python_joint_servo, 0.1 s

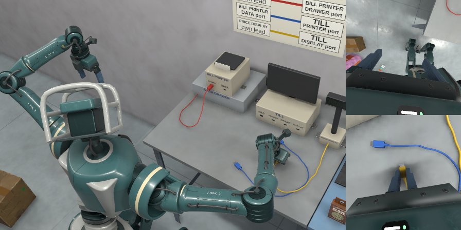R joints 111 70 -123 99 78 -54 39, 528 -411 16, 44 -5 -90, -8 -100 1, 16. L joints 8 131 30 107 -37 106 -146, 281 308 344, 0 0 -100, 0 -100 0, 110. Torso joints 287. Base. Camera -314 -771 1197, 49 53 -70, 61 -77 -16
right.servo_j([1.930, 1.222, -2.144, 1.735, 1.354, -0.951, 0.679])
right.gripper.move(0.016)
left.servo_j([0.137, 2.289, 0.521, 1.871, -0.647, 1.849, -2.551])
left.gripper.move(0.110)
torso.move(0.287)
base.move(0.000, 0.000, 0.000)

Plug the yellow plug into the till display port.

right.servo_j([1.943, 1.223, -2.134, 1.736, 1.365, -0.972, 0.671])
right.gripper.move(0.000)
left.servo_j([0.138, 2.288, 0.521, 1.872, -0.647, 1.850, -2.551])
